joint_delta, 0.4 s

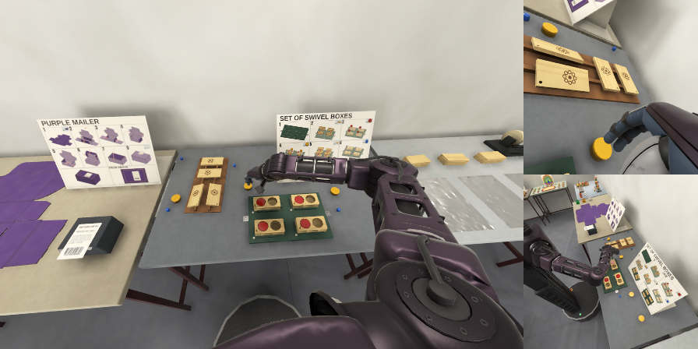R joints 62 51 -83 104 46 -49 40, 517 -141 102, -1 0 -100, 91 42 0, 51, tips 12 8 104, 20 71 105, 5 71 105, -8 34 56, -18 33 50. Torso joints 707. Base. Camera 125 -29 645, 62 -22 -76, -33 -94 0

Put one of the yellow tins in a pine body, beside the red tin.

R504416502332490520528500t500500500i500500500m500500500r500500500l500500500 B500500500
